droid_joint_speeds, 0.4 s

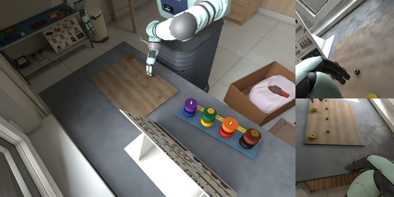R joints 40 94 -24 105 143 -94 12, 423 -368 901, -45 -3 -89, 64 69 -34, 81, tips 13 -10 103, 18 89 104, 3 90 105. L joints 112 37 -107 131 -155 113 -61, 404 90 809, 1 0 -100, -83 -56 -1, 39, tips 13 -13 104, 20 -65 105, 6 -65 105. Torso joints 161. Base. Camera 873 617 1500, -38 -47 -80, -72 70 -7

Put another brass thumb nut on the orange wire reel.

[0.00, 0.00, 0.00, 0.00, 0.00, 0.00, 0.00, 0.00, 0.000, 0.000, 0.000, 0.000, 0.000, 0.000, 0.000, 0.000, 0.000, 0.06, -0.26, -0.13, -0.08, 0.10, -0.13, 0.28, 0.51, 0.000, 0.000, 0.000, 0.000, 0.000, 0.000, 0.000, 0.000, 0.000, -0.001, 0.000, 0.000, 0.000]
